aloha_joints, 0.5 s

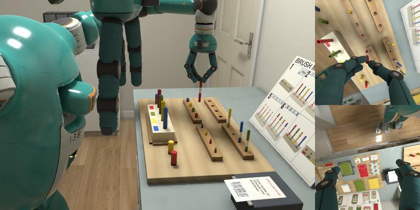R joints 130 104 -72 114 125 -115 -44, 321 -354 373, 0 0 -100, 0 100 0, 126, tips 0 -75 146, 12 74 147, -12 74 147. L joints 111 77 -81 100 -74 90 26, 489 262 213, 1 0 -100, 93 -38 1, 6, tips 0 10 145, 12 -9 145, -12 -18 146. Torso joints 448. Base. Camera 379 -688 493, -3 93 -37, 100 4 1
[1.939, 1.340, -1.408, 1.753, -1.288, 1.578, 0.449, 0.05, 0.000, 0.010, 0.145, 0.012, -0.009, 0.145, -0.012, -0.018, 0.146, 2.264, 1.813, -1.264, 1.983, 2.183, -2.008, -0.759, 1.00, 0.000, -0.075, 0.146, 0.012, 0.074, 0.147, -0.012, 0.074, 0.147, 0.448, 0.000, 0.000, 0.000]

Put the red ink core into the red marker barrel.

[1.962, 1.687, -1.320, 2.056, -1.172, 1.668, 0.441, 0.03, 0.000, 0.009, 0.145, 0.012, -0.006, 0.144, -0.012, -0.018, 0.146, 2.264, 1.812, -1.264, 1.984, 2.183, -2.008, -0.759, 1.00, 0.000, -0.075, 0.146, 0.012, 0.074, 0.147, -0.012, 0.074, 0.147, 0.448, 0.000, 0.000, 0.000]
